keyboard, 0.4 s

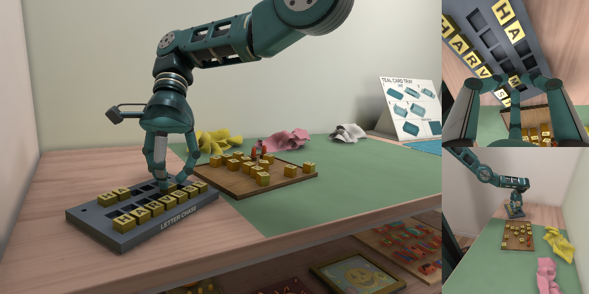R -91 200 495, 0 100 -1, 8 1 100, 28, tips 0 -23 152, 17 10 152, -20 12 152. Camera 248, 1 26 96, 100 -6 0

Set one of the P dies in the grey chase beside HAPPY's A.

> d27 r30 w31 e13 z8 thumb 0 -1 0 index 1 1 1
